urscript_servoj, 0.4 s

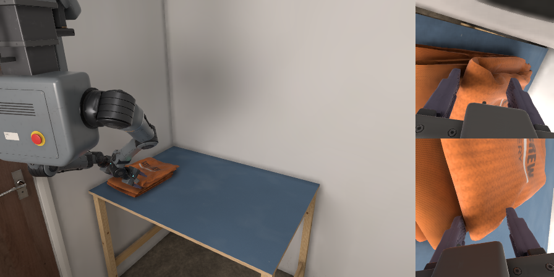R joints 56 -3 -111 52 -36 -60 64, 563 -17 77, 67 -25 -70, 65 -24 72, 61. L joints 18 -4 4 57 -8 -31 81, 661 191 80, 70 -14 -70, 68 -15 72, 69. Torso joints 617. Base. Camera -723 -718 892, 91 21 -37, 22 -97 -1
servoj([0.9747, -0.0555, -1.9443, 0.9066, -0.6222, -1.0392, 1.1243]) # right
rq_move(90) # right
servoj([0.3156, -0.0613, 0.0617, 1.0005, -0.1378, -0.5347, 1.4073]) # left
rq_move(67) # left
set_torso([0.617])
set_base([0.000, 0.000, 0.0000])

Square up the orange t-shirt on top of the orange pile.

servoj([0.9788, -0.0622, -1.9498, 0.8740, -0.6053, -1.0113, 1.1058]) # right
servoj([0.3598, -0.0636, 0.0649, 0.9404, -0.1366, -0.5241, 1.4074]) # left
set_base([0.000, 0.000, 0.0002])
